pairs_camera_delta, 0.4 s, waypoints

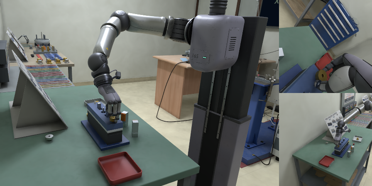R -91 84 786, -5 95 31, 57 28 -77, 12, tips 13 23 105, 12 59 106, 5 36 62, -8 34 55. Base. Camera 436, 5 -95 -31

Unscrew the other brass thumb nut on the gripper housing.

position x=+0 y=+0 z=+0 rotation rx=+1.5 ry=-23.8 rz=-7.3 grip=-12 thumb thumb_x=+1 thumb_y=+16 thumb_z=-5 index index_x=+3 index_y=-20 index_z=-6 middle middle_x=+0 middle_y=+0 middle_z=-5 ring ring_x=+0 ring_y=+0 ring_z=-3
